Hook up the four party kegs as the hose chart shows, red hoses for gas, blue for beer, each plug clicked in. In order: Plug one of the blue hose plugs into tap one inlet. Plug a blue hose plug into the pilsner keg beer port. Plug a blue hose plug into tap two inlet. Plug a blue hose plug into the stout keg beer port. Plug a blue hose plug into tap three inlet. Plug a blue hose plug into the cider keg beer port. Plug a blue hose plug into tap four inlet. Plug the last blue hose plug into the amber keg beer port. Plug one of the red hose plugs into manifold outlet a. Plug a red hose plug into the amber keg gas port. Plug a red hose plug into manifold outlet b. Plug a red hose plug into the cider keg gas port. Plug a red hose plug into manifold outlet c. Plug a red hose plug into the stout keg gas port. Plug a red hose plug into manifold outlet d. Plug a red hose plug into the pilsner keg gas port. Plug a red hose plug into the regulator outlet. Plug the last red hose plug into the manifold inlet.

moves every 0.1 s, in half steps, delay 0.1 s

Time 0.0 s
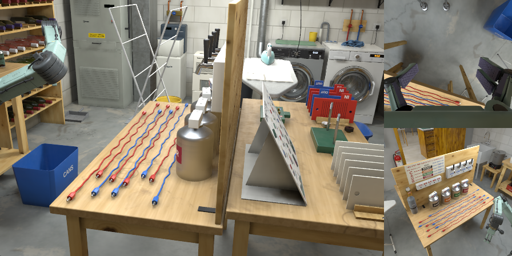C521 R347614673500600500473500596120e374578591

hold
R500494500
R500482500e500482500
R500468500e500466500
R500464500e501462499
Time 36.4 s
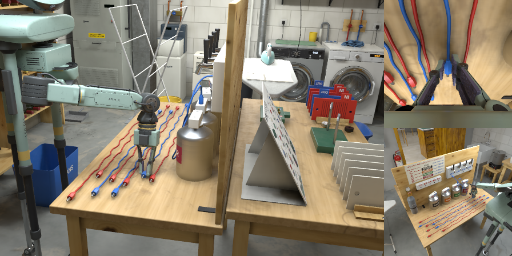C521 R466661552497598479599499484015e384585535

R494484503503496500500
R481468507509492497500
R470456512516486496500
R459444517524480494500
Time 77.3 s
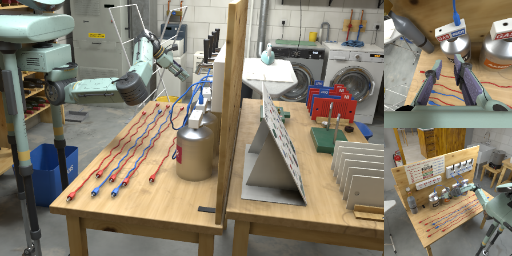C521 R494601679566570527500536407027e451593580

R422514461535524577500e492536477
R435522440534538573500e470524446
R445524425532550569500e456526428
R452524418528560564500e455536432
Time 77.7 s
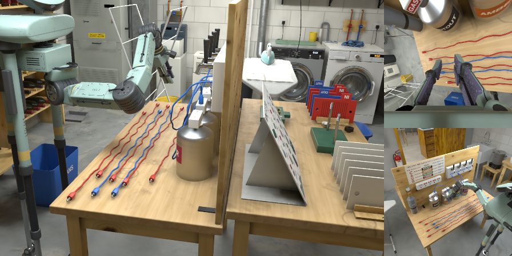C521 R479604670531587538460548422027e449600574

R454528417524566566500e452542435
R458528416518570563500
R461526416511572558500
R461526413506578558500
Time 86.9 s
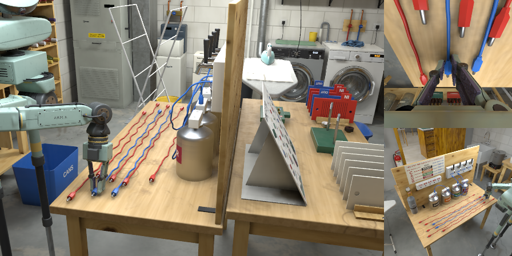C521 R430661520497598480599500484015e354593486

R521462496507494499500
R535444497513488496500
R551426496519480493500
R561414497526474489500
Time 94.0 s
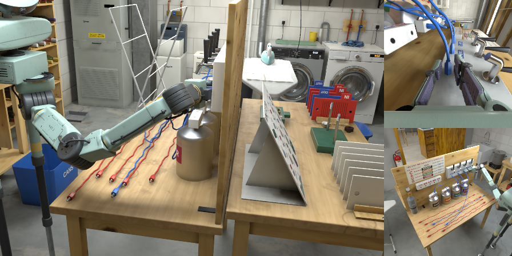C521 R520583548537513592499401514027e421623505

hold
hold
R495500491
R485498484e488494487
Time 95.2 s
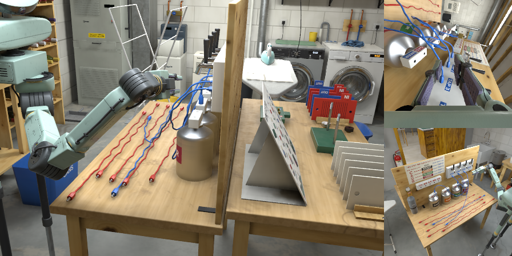C521 R489578542537523590486406530027e403626495

R432512579461486488500
R451522599456486489500
R463530618452482490500e520452500
R470532622451482492500e534436506
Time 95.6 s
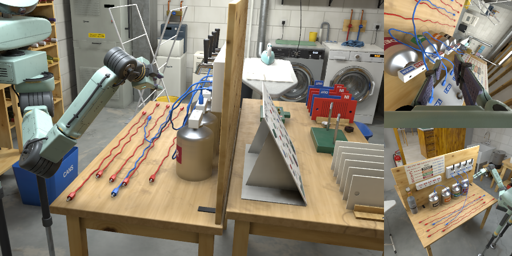C521 R475581559532545583475419554027e398623492

R473532622452480493500e542426512
R473534622455478493500
R476536622459476492500
R477538624463476491500e565432543
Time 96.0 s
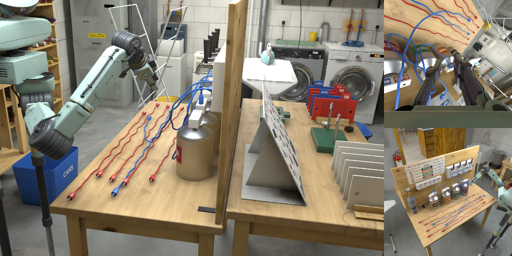C521 R470587581526567570464439571027e406609494

R480540621471476489500e565442548
R481542623475474488500e569448558
R483544624478472488500e573454568
R486544621479472490500
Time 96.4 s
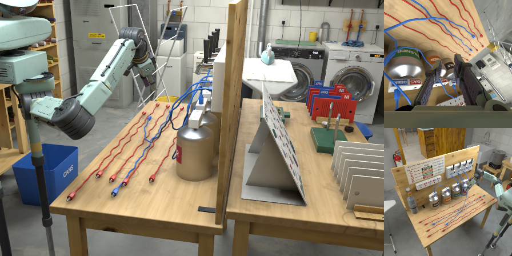C521 R466596609519581555445462574027e420596504

R486542621479472490500
R486542621480472491500e571464595
R486544624480472491500e565462603
R486544621482472492500e559468612
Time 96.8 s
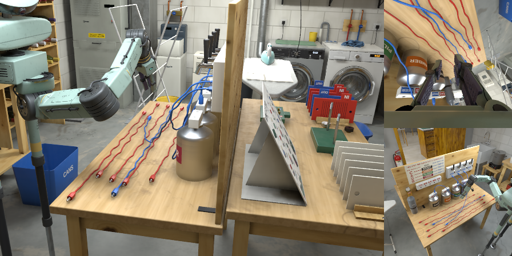C521 R462605634514588546428478566027e436588522

R486544624482470492500e555474622
R486544624482468492500e548478631
R486542621483470494500e538486632
R484542623483470494500e529490641
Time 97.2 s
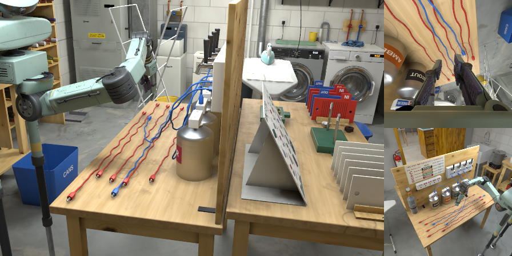C521 R460613656511592537416489553027e447582547

R486544624483468497500e521500643
R486546624483468497500e511508647
R487550617484470498500e501516643
R488554606484470498500e491520630
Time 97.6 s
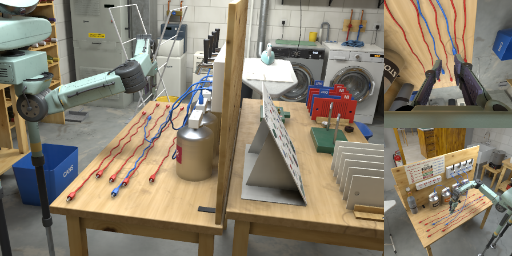C521 R456623684506597525405497532027e451581577

R491558586486472500500
R493558562489478500500
R498548532493486498500
R498536516496492498500
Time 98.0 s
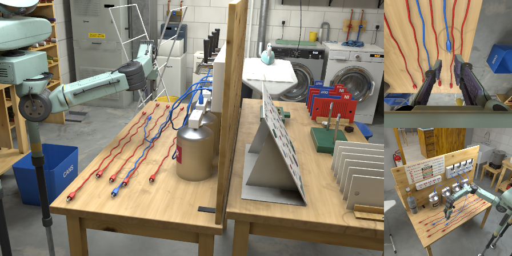C521 R454634700502599516401500514027e449586599

R501518504
hold
R501502499501500501500
hold
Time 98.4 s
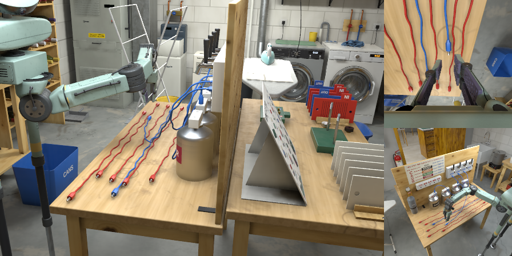C521 R454638701502599514401501512027e449588602

hold
R500518494496498501500
R497540489492496500500e501510504
R498568483487494501500e503520506
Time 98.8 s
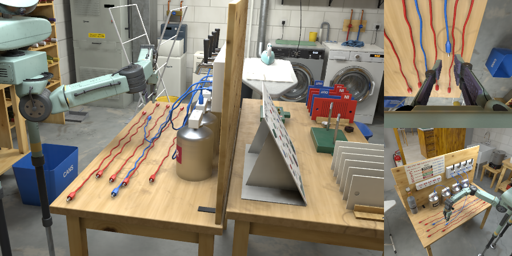C521 R454640700501599513401500511027e449589602

R496582482487494501500e504528507
R498578486490496501500
R499560493
R500538497
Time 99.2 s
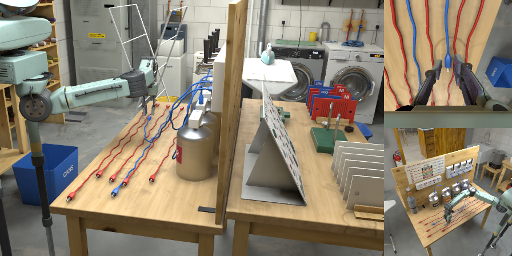C521 R453655697500600505400500508027e450595603

R501520499500500500495
R507508499
R514502498503500500500
R518502496504500499500
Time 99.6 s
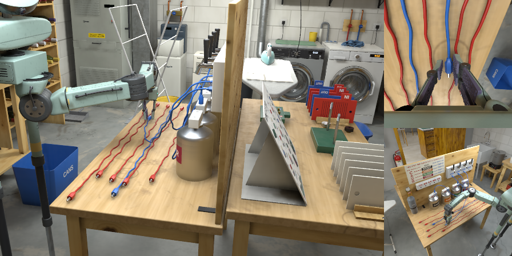C521 R454659697500600505400500508022e450598603

R516506496507500499500
R507510499507500499500
R501512499508500500500
R499508499
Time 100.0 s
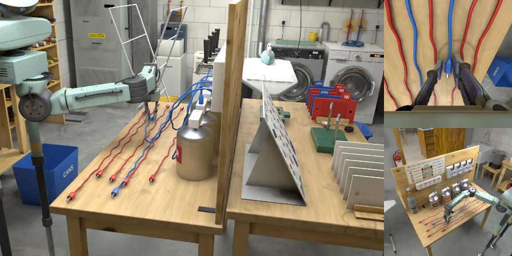C521 R456661696501600510400500508022e451599600

R500502500503500500500
hold
R500502500500500500478
hold
R500502500
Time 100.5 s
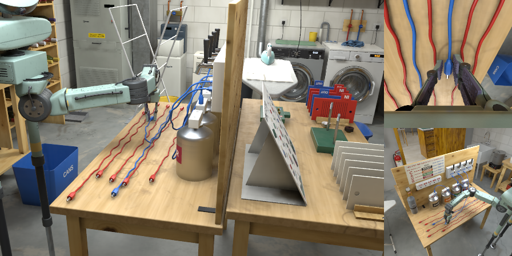C521 R456661696501599512400500508022e452600598

hold
hold
hold
hold
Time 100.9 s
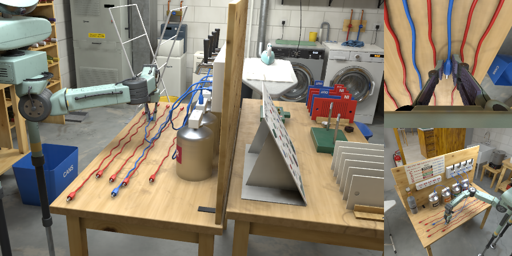C521 R456661696501599512400500508018e452600598

hold
R500492500
R501478499499498496500e497478500
R503456494496492490500e494460503
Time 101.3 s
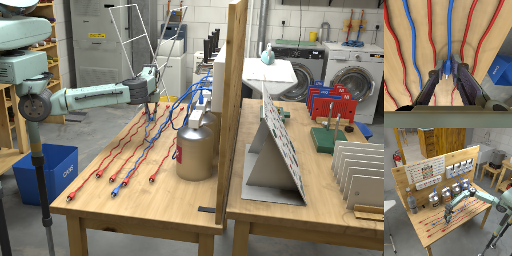C521 R456661696501599512400500508017e452600598

R503438486492486483500
R505426470488482478500
R507420452485478476500
R507422429484476477500e493432457
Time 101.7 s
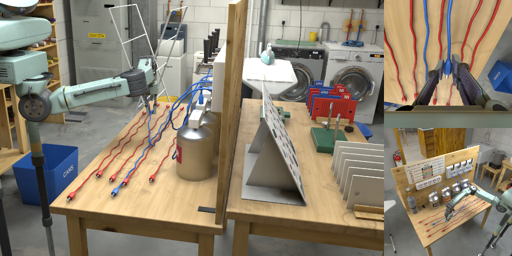C521 R457650693511599507401511499017e450591598

R508426412482474478500e493432440
R505430398482474478500e492436425
R504434394482476481500e491450418
R504436391482476484500e496478418
